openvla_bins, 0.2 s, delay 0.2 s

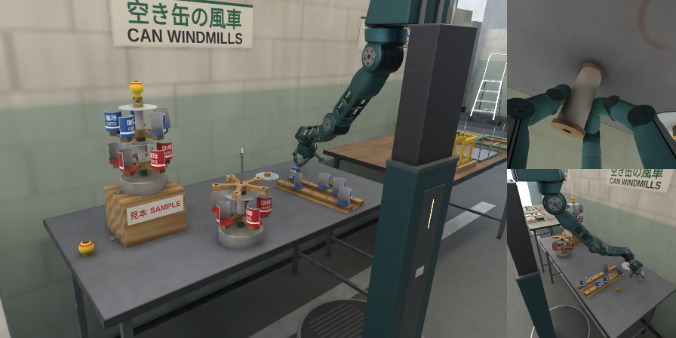R 235 -30 1948, -27 60 75, -89 13 -43, 14, tips 0 -33 157, 6 3 151, -5 3 151. Base. Camera 643, 2 -95 -32

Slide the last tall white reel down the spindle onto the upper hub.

115 111 102 115 118 116 0 128 128 128 128 127 128 129 128 128 128 128 128
